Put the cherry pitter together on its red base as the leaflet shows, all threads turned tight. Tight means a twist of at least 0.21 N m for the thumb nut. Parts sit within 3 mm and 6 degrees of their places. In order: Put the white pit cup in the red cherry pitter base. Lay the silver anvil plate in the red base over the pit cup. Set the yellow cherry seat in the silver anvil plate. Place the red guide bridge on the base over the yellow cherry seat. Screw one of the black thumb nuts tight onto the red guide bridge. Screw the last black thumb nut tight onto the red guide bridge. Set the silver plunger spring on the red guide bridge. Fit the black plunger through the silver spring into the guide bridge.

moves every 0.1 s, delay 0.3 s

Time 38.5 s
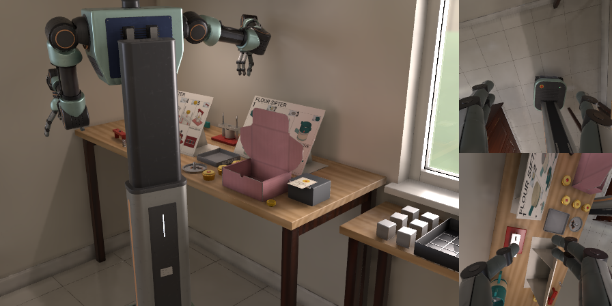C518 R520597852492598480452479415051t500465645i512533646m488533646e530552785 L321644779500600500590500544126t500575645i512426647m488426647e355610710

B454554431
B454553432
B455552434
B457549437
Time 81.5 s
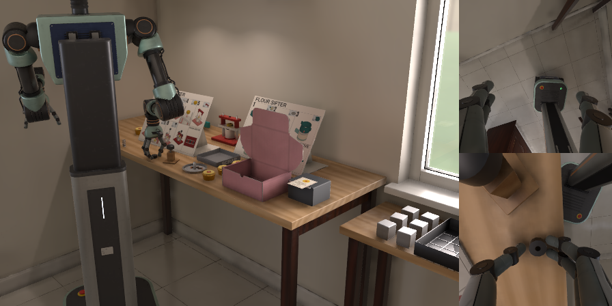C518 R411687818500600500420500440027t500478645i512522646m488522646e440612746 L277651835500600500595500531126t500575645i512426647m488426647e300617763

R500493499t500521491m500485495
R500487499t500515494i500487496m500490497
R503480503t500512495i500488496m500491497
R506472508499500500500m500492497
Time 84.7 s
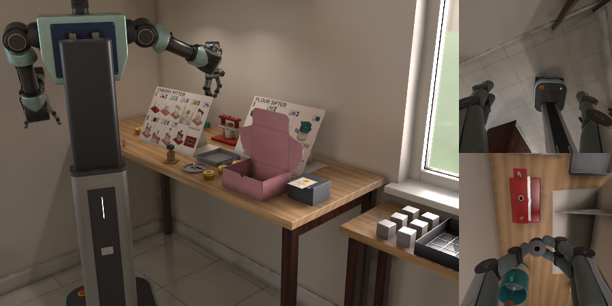C518 R482634890499600498432498427018t500483645i512519646m488517646e476577811 L277651835500600500595500531126t500575645i512426647m488426647e300617763

R504507500
R501502499t500512496i500489496m500493498
R500499498501500500500t500509497i500490497m500495499
hold
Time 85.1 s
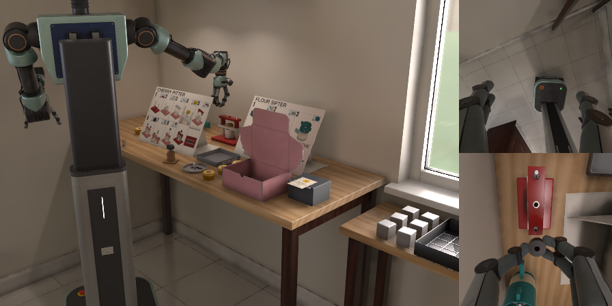C518 R490644893499600499433498426018t500483645i512519646m488517646e471580816 L277651835500600500595500531126t500575645i512426647m488426647e300617763

Rm500494498
R499499499i500491497
hold
hold
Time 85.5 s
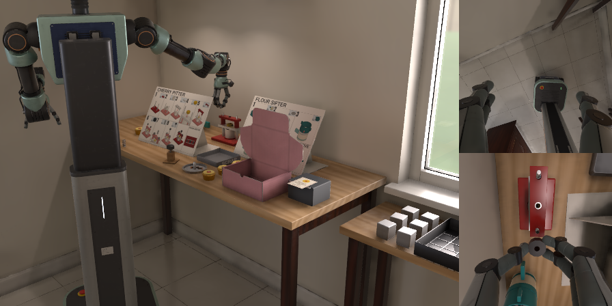C518 R490645893499600499433499426019t500482645i512519646m488517646e471580816 L277651835500600500595500531126t500575645i512426647m488426647e300617763

hold
hold
hold
R499497497
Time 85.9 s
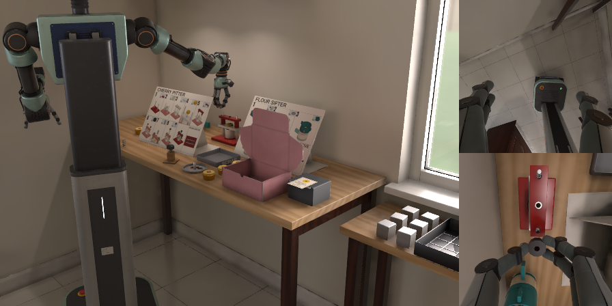C518 R490645893499600499433499426019t500482645i512519646m488517646e470580816 L277651835500600500595500531126t500575645i512426647m488426647e300617763

Rt500508497m500495498
hold
R499499498
Rt500509497
hold
R500501496
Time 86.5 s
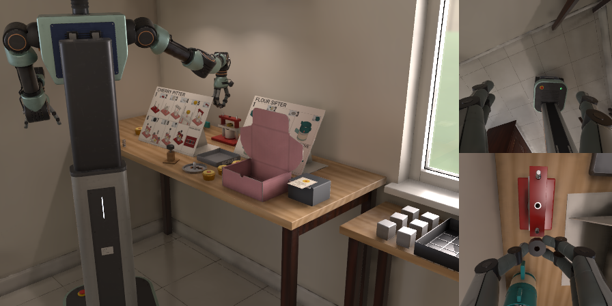C518 R490645893499600499433499426019t500482645i512519646m488517646e471580816 L277651835500600500595500531126t500575645i512426647m488426647e300617763

R502503495499500500500
R503504494499500499500
R502505494
R503505493
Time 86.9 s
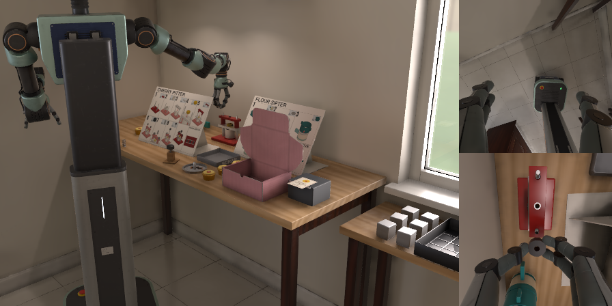C518 R490646892499600499433499426019t500482645i512519646m488517646e471580815 L277651835500600500595500531126t500575645i512426647m488426647e300617763

R503504494
R501504496499500500500
R500505497
R499504499
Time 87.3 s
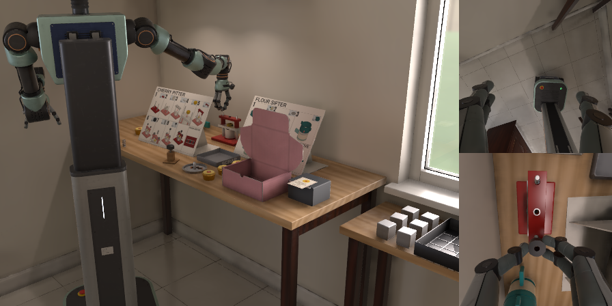C518 R492648890500600498433499426019t500482645i512519646m488517646e471581814 L277651835500600500595500531126t500575645i512426647m488426647e300617763

R499503499
R499502498
R499502498
R499501498
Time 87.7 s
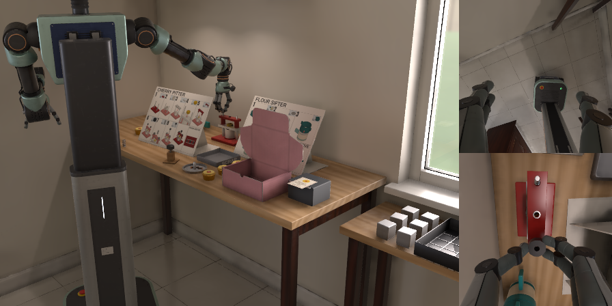C518 R492651890500600497433498426019t500482645i512519646m488517646e470582815 L277651835500600500595500531126t500575645i512426647m488426647e300617763

hold
hold
R499500498501500499500
R500503498502500500500
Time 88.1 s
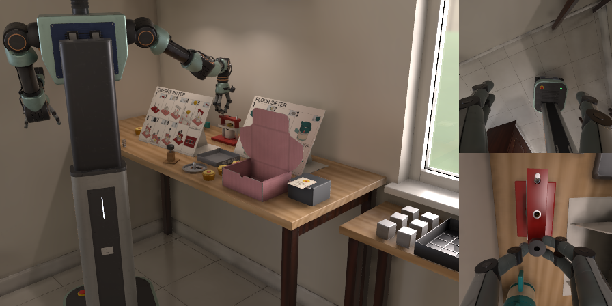C518 R492652890500600497433498426019t500482645i512519646m488517646e469582815 L277651835500600500595500531126t500575645i512426647m488426647e300617763

R500504498
R500503498502504500500
R500501497501523500500t500510497i500490497
R500501497500544500500t500512495i500489496m500493498
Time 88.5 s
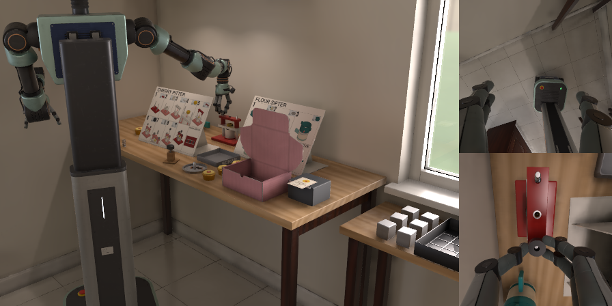C518 R492653890500600498433499426019t500482645i512519646m488517646e470583815 L277651835500600500595500531126t500575645i512426647m488426647e300617763

R500501497500555500500t500514495i500488496m500492498
R500501497500559500500
R500500497500559500500
R499500497499558500500
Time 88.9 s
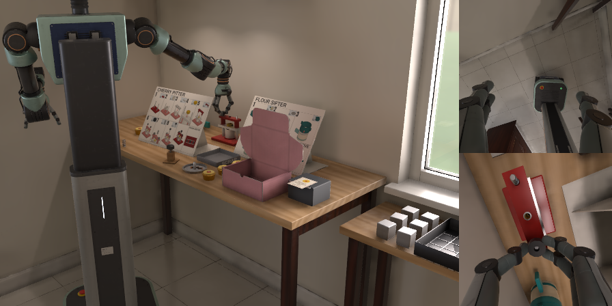C518 R493654890500600500409500459018t500482645i512518646m488517645e470583814 L277651835500600500595500531126t500575645i512426647m488426647e300617763

R499501497499559500500
R499501497500559500500
R498500496500559499500
R498500497500558500500
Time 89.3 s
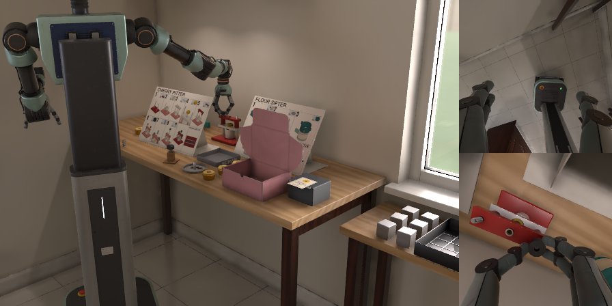C518 R493654889500600500405500531018t500482645i512518646m488517646e471583814 L277651835500600500595500531126t500575645i512426647m488426647e300617763

R498501497500558500500t500512495m500493498
R498500497500558500500i500489496
R498500498499560500500
R497500498499560500500
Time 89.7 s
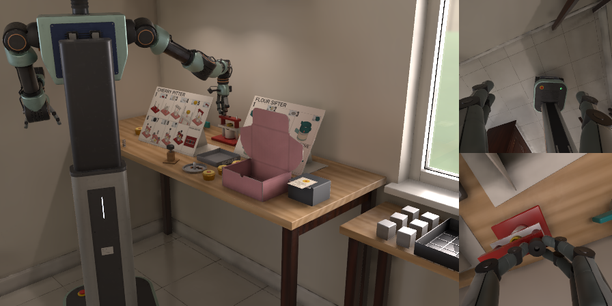C518 R493654889500600500461500592018t500482645i512518646m488517646e471583813 L277651835500600500595500531126t500575645i512426647m488426647e300617763

R497500498500559500500
R498500499500558500500
R498500499500557500500
R498500499500559499500
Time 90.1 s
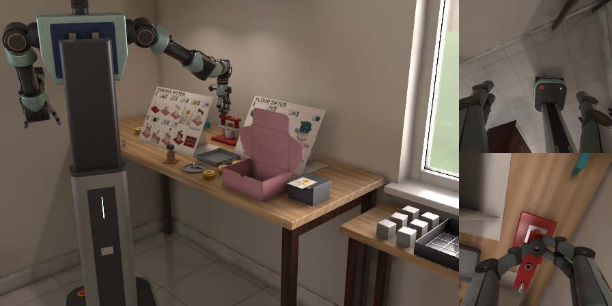C518 R492654889500600500553500585018t500482645i512518646m488517646e471583813 L277651835500600500595500531126t500575645i512426647m488426647e300617763

R498500499500558499500
R498500500500559500500
R499500500500558500500
R499500500500559500500t500513495i500488496m500492497
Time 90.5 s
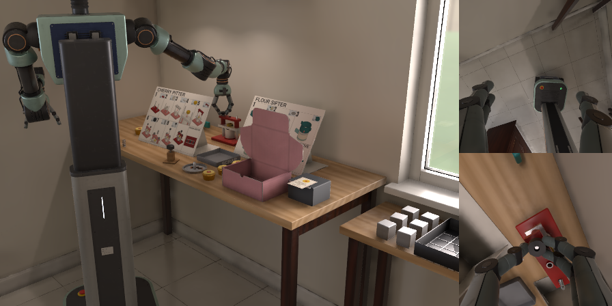C518 R492654889500600500598500518018t500482645i512518646m488517646e471583813 L277651835500600500595500531126t500575645i512426647m488426647e300617763

R500500500500559500500
R500500499500559500500
R500500499500558500500
R500500499500554500500t500510496i500491497m500494498
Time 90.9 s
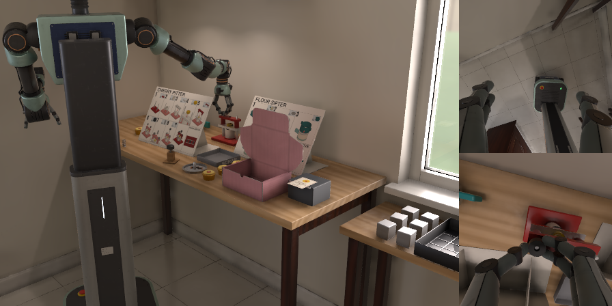C518 R492654889500600500579500439018t500482645i512518646m488517646e470583814 L277651835500600500595500531126t500575645i512426647m488426647e300617763

R500500499500535500500t500504499i500497499m500498500
Rt500499500i500501500m500501500
Rt500498500i500502500m500502500
Rt500497500i500503500m500503500
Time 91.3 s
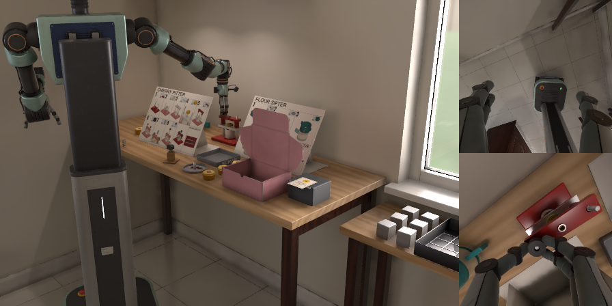C518 R492654890500600500519500402018t500482645i512518646m488517646e470583814 L277651835500600500595500531126t500575645i512426647m488426647e300617763

Rt500497500i500503500m500503500
hold
Rt500498500m500502500
Rt500498500m500502500
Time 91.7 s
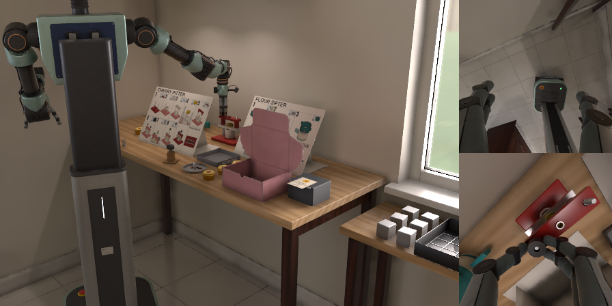C518 R492654890499600500507500400024t500479645i512521646m488519646e470583814 L277651835500600500595500531126t500575645i512426647m488426647e300617763

Rm500502500
hold
Rt500499500
hold
R499498498500497500500
R498497498500477500500
R498496498500454500500
R498497498501443500500
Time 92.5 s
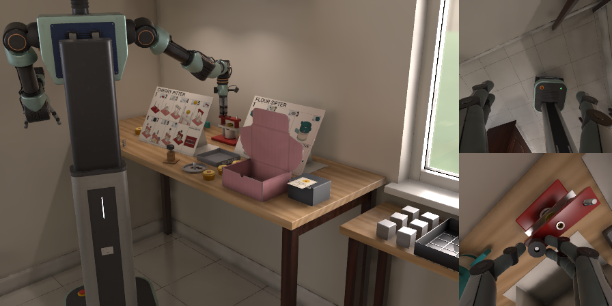C518 R492654890499600500507500400030t500476645i512523646m488523646e470583814 L277651835500600500595500531126t500575645i512426647m488426647e300617763

R498498498501440500500
R499498497500441500500
R499498497500442500500
R499498498500442500500
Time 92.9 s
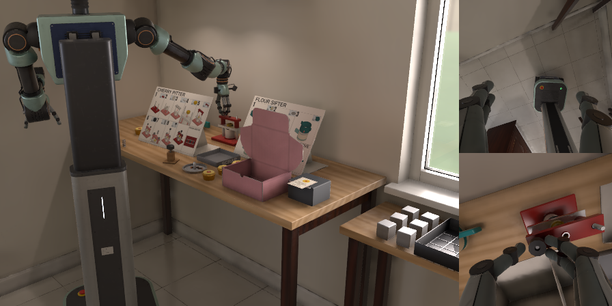C518 R492654890500600500558500418030t500475645i512523646m488523646e470583814 L277651835500600500595500531126t500575645i512426647m488426647e300617763

R499499497500441500500
R499499497500441501500
R500499497500441501500
R501498498501440501500
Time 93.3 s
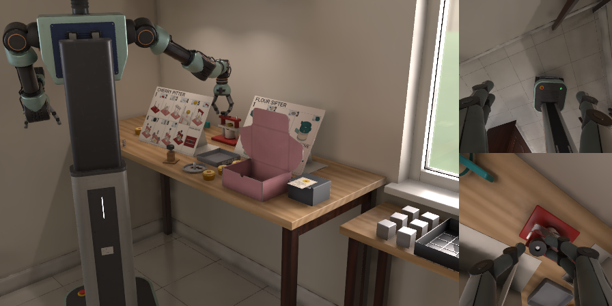C518 R491654889500600500600500491030t500475645i512523646m488523646e471583813 L277651835500600500595500531126t500575645i512426647m488426647e300617763

R501498497501441500500
R500498498500442500500
R500499498500440500500
R500499499500441500500
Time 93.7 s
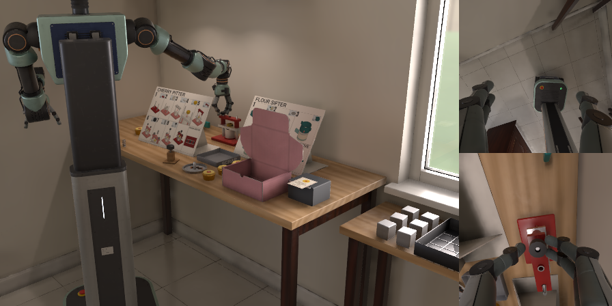C518 R491654889500600499578501562030t500475645i512523646m488523646e471583813 L277651835500600500595500531126t500575645i512426647m488426647e300617763

R501498499500440500500
R500498499500441501500
R500499499500442501500
R500499499501440500500
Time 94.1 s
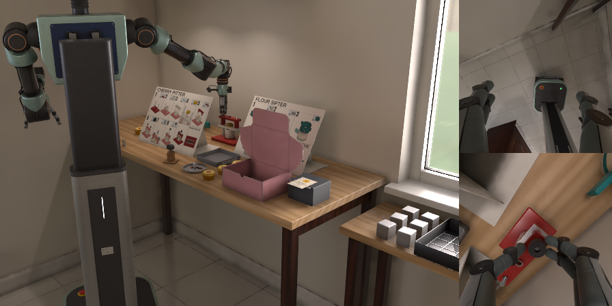C518 R492654889500600500494500600030t500475645i512523646m488523646e471583813 L277651835500600500595500531126t500575645i512426647m488426647e300617763

R500498499501441500500
R500498499500440500500
R499498500500441500500
R498499500500440500500
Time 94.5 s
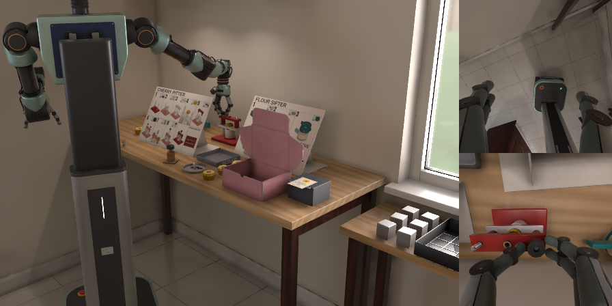C518 R492654889500600500421500561030t500475645i512523646m488523646e471583813 L277651835500600500595500531126t500575645i512426647m488426647e300617763

R499498500501440500500
R499498499500440500500
R499498499500445500500t500504500i500497500m500497500
R498499499500464500500t500505500i500496500
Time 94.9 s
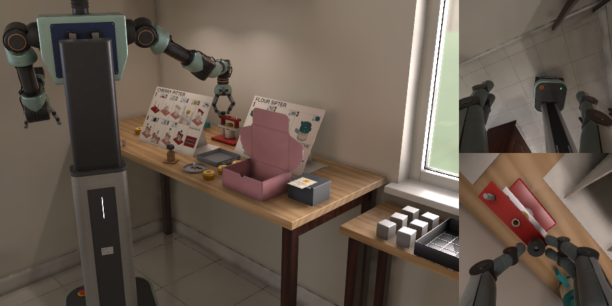C518 R493654889500600500400500490030t500475645i512523646m488523646e470583814 L277651835500600500595500531126t500575645i512426647m488426647e300617763

R499499499500486500500m500496500
Rt500505500i500496500m500496500
Rt500503500i500501500
R499498498501500500500t500503499i500498500m500499500
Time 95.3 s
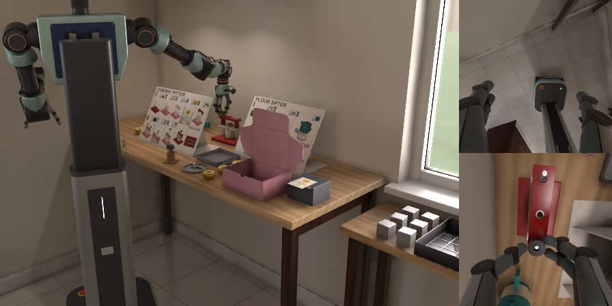C518 R492654890500600500441500419026t500478645i512521646m488521646e470583814 L277651835500600500595500531126t500575645i512426647m488426647e300617763

Rt500508497i500493498m500495499
R500498498500500500500t500513494i500488496m500492497
R499498498500504500500t500510496i500492497m500494498
R500498498500524500500t500510496i500491497m500494498
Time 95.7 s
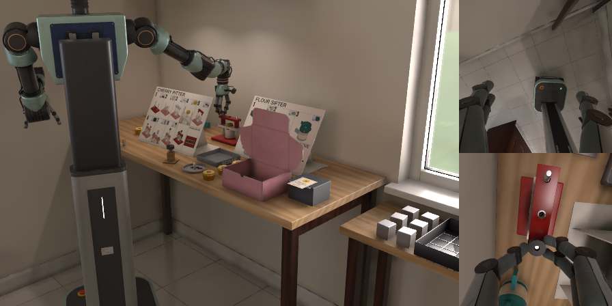C518 R492654890500600500443500418021t500481646i512521647m488518646e470583814 L277651835500600500595500531126t500575645i512426647m488426647e300617763

R500498497500546500500m500495498
R500498497500557499500
R500498497500559499500m500494498
R499498497500559500500t500512496i500490497m500493498
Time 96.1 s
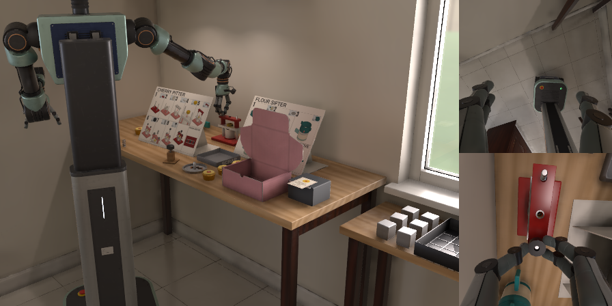C518 R492654890500600500438500421018t500483645i512519646m488516646e470583814 L277651835500600500595500531126t500575645i512426647m488426647e300617763

R499498496500560500500t500514494i500489496m500492497
R498498496500559500500i500488496m500491497
R498498496500559500500t500516494i500487496m500490497
R498497496500559500500t500515494
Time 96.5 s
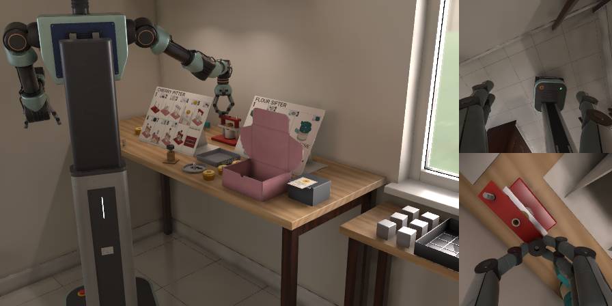C518 R493654890500600500400500502018t500483645i512519646m488516646e471583814 L277651835500600500595500531126t500575645i512426647m488426647e300617763

R497497497500559500500m500491497
R497498497500559500500
R496498497500559500500t500513495i500488496m500491497
R496497498500559500500
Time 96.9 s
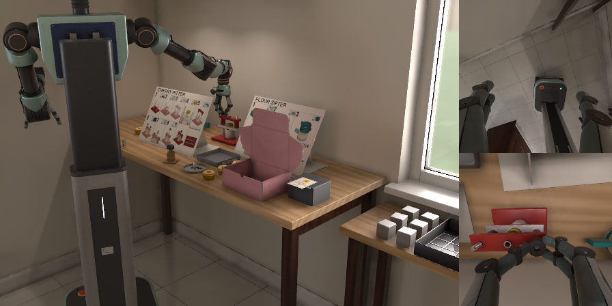C518 R493654889500600500436500577018t500483645i512519646m488516646e471583813 L277651835500600500595500531126t500575645i512426647m488426647e300617763

R496497498500559500500m500492497
R496498499500560500500t500512495i500489496
R496498499500559500500
R496497500500559500500
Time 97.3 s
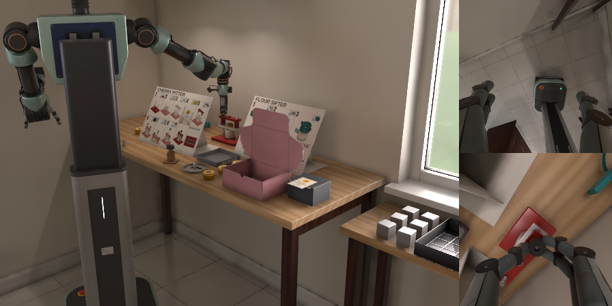C518 R493654889500600500517500599018t500483645i512519646m488516646e472583812 L277651835500600500595500531126t500575645i512426647m488426647e300617763

R497497500500559500500
R497497500500559500500
R498497501500559500500
R498497501500560500500
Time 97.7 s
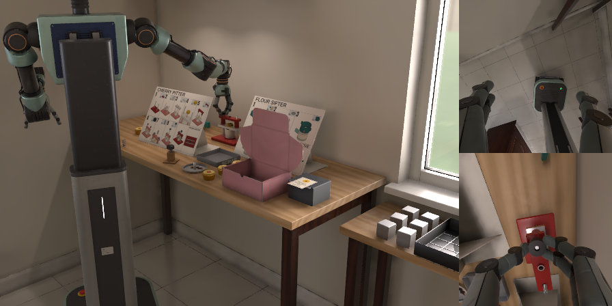C518 R492654889500600500586500551018t500483645i512519646m488516646e471583812 L277651835500600500595500531126t500575645i512426647m488426647e300617763

R498497501500560499500
R499497501500558499500
R500497500500560500500
R500497500501559500500
